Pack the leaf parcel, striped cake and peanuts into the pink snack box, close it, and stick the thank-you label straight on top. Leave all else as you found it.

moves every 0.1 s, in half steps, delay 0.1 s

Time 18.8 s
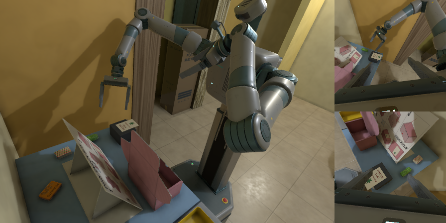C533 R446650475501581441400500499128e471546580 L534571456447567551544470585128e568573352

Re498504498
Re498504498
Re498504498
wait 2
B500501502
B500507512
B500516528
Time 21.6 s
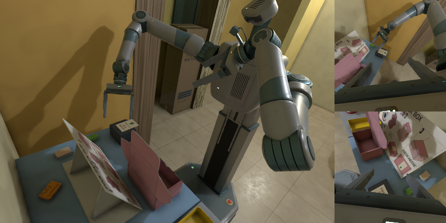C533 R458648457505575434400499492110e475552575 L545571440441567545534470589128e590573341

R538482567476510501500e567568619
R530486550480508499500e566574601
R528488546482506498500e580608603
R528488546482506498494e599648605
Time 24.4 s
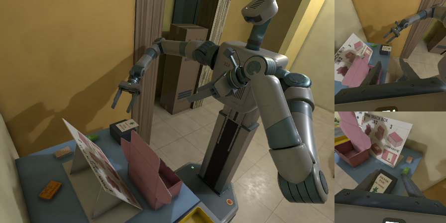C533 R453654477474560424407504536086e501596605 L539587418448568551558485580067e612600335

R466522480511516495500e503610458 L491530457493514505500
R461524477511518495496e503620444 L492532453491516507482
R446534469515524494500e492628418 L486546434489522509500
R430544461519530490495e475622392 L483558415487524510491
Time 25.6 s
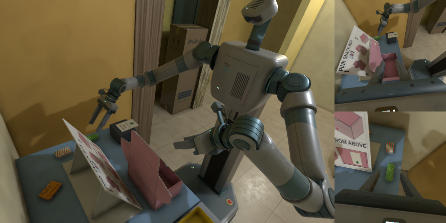C533 R420678459458582461432501574073e491638557 L528617375455570555577500564040e630616337

R489530493 L474568400
L478564406
L482554423
R502498500 L487538446
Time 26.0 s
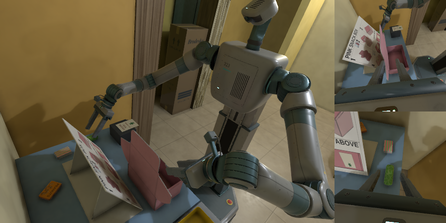C533 R418683457457582462433500574073e491639555 L524629358455570555577500564040e630618338

L494520471
hold
hold
hold
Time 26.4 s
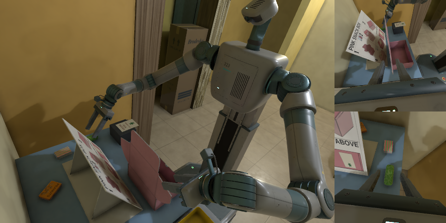C533 R418683457457582462433500574073e491639555 L522633352454570554576500564040e629618338

hold
hold
R500498502
L502496502
hold
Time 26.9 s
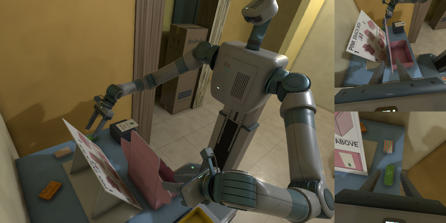C533 R418683457457582462433500574073e491639555 L522633352454571554576500565040e629618338

hold
hold
R499516496
R495534491
R494548487
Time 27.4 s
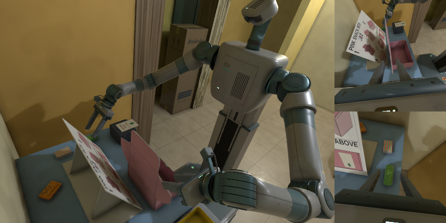C533 R417685457457582461433500574073e492640554 L522633352454571554576500565040e629618338

R491548489
R495532491
R499514496
hold
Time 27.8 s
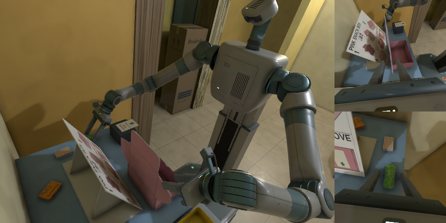C533 R416693455458582462433500574073e493643551 L522633352454571554576500565040e629618338

R502498502500498500500
hold
hold
hold
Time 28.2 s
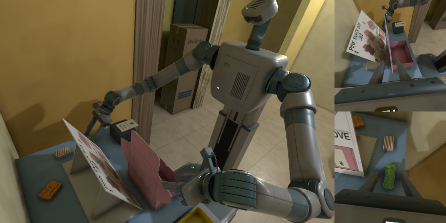C533 R416693455458582461432500574073e493642551 L522633352454571554576500565040e629618338

R502498500500500500460
R502496500500500500460
R502496500500500500460
R502498500500500500460
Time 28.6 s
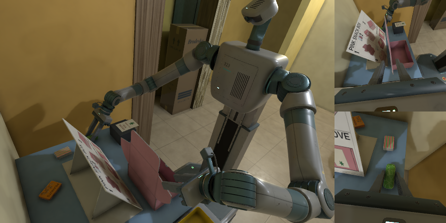C533 R416693455458582461432500574035e492642551 L522633352454571554576500565040e629618338

hold
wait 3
R502474500
R508452499
R536430488
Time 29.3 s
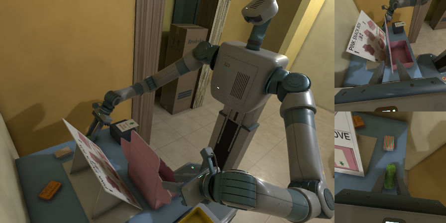C533 R416691455458582461432500574033e492641552 L522633352454571554576500565040e629618338

R570426477
R597432466
R612440460
R618448457500500500500
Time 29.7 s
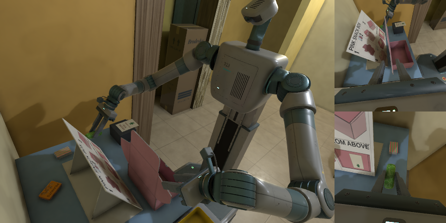C533 R425680452458582461432500574033e492641552 L522633352454571554576500565040e629618338

R620450457
R622452457
R622450457
R622450457
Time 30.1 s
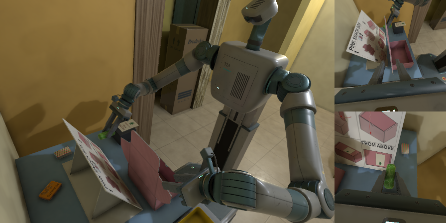C533 R445671444457582461433500574033e494645548 L522633352454571554576500565040e629618338

R621450455e499516431
R621450453e477492430
R619452453e457468428
R618460445e448454417
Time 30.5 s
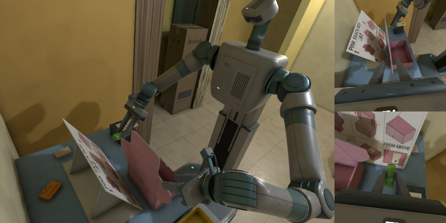C533 R466663436457582461433500574033e494647538 L522633352454571554576500565040e629618338

R613470434500494498500e448448405
R603482418502480498500e445438406
R595494407502466496500e444426414
R584506398504456497500e456432422
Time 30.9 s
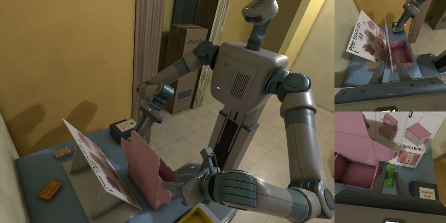C533 R488657423459582459428499570033e482636519 L522633352454571554576500565040e629618338

R578516391504452497500e480458421
R575522385502450496500e500482419
R573524382502450496500
R572522380502452496500
